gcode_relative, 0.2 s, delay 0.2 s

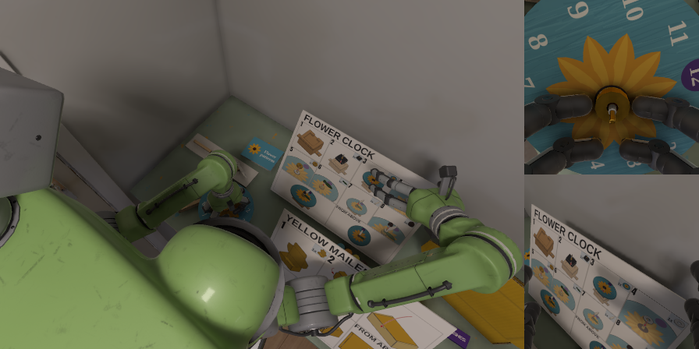R 460 -419 360, 74 35 -57, 43 -90 0, 126, tips 18 -74 147, 18 74 147, -18 74 147, -18 -74 147. L 344 -10 61, -1 0 -100, 81 -59 -1, 28, tips 18 22 131, 18 -22 131, -18 -14 128, -18 14 128. Base. Camera 39 -274 991, 43 21 -88, 40 -92 -2

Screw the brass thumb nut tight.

T2 G91 G1 X7.8 Y0.2 Z0.5 A0.1 B0.1 C25.3 S30.6
T2 M100 (middle) 0.0 -1.5 0.7
